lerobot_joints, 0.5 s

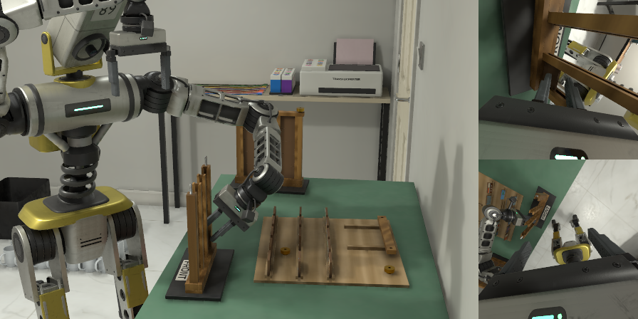R joints 143 6 -100 77 -38 98 -109, 340 31 489, 0 0 -100, 0 -100 0, 110. L joints 56 62 -79 98 -62 82 -15, 312 212 90, -48 -53 -70, -47 -52 72, 27. Torso joints 473. Base. Camera 1604 -609 762, -78 55 -30, 58 81 -1
{"right_j1.pos": 142.5, "right_j2.pos": 5.7, "right_j3.pos": -100.2, "right_j4.pos": 77.3, "right_j5.pos": -38.3, "right_j6.pos": 98.2, "right_j7.pos": -109.3, "right_grip.pos": 100, "left_j1.pos": 56.2, "left_j2.pos": 62.0, "left_j3.pos": -78.8, "left_j4.pos": 98.5, "left_j5.pos": -62.4, "left_j6.pos": 81.9, "left_j7.pos": -14.9, "left_grip.pos": 25, "t1.pos": 472.8, "forward.pos": 0.0, "left.pos": 0.0, "turn_left.pos": 0.0}

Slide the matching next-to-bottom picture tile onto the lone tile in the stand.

{"right_j1.pos": 142.5, "right_j2.pos": 5.7, "right_j3.pos": -100.2, "right_j4.pos": 77.4, "right_j5.pos": -38.3, "right_j6.pos": 98.1, "right_j7.pos": -109.3, "right_grip.pos": 100, "left_j1.pos": 58.2, "left_j2.pos": 76.9, "left_j3.pos": -76.4, "left_j4.pos": 103.0, "left_j5.pos": -69.6, "left_j6.pos": 85.0, "left_j7.pos": -21.0, "left_grip.pos": 17, "t1.pos": 472.9, "forward.pos": 0.0, "left.pos": 0.0, "turn_left.pos": 0.0}
